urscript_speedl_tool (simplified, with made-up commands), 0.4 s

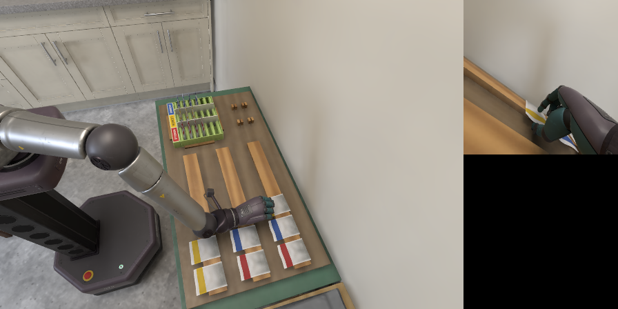R 151 769 310, 66 72 23, 68 -70 23, 12, tips 15 28 125, 16 66 126, 6 44 74, -10 40 66, -21 39 60. Base. Camera 808, 3 82 57, 100 -3 0

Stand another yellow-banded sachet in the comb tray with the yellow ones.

speedl(in_tool([-0.001, 0.017, -0.018, 0.00, 0.00, 0.00]), a=5)
rq_move(255)
set_thumb([0.000, 0.016, 0.000])
set_index([0.003, -0.023, 0.001])
set_middle([0.000, 0.000, 0.000])
set_ring([0.000, 0.000, 0.000])
set_little([0.000, 0.000, 0.000])
set_base([0.000, 0.000, 0.000])
